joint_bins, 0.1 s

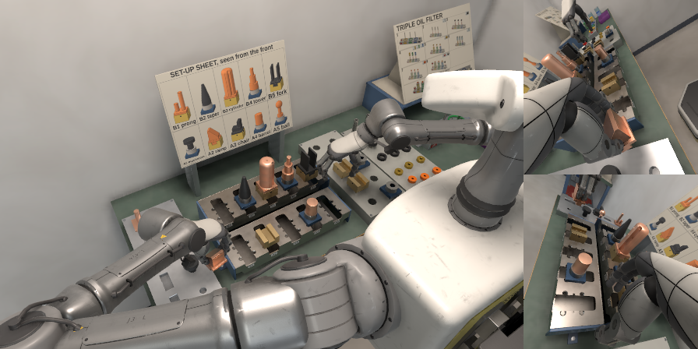R joints 30 64 -45 133 62 -57 7, 501 -194 149, -1 0 -100, 49 87 -1, 67, tips 12 9 134, 26 92 136, 7 92 136, -11 44 71. L joints 41 80 -67 132 81 -37 -22, 456 249 114, 0 0 -100, -21 98 0, 32, tips 15 -26 134, 25 -75 135, 6 -75 135, -11 -47 60. Torso joints 868. Base. Camera -81 415 975, 61 -35 -71, -50 -86 0

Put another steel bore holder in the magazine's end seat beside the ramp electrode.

123 132 131 123 130 134 127 164 128 128 128 128 128 128 128 128 128 128 128 128 136 119 129 122 145 113 100 42 128 128 128 128 128 128 128 128 128 128 128 128 128 128 128 128
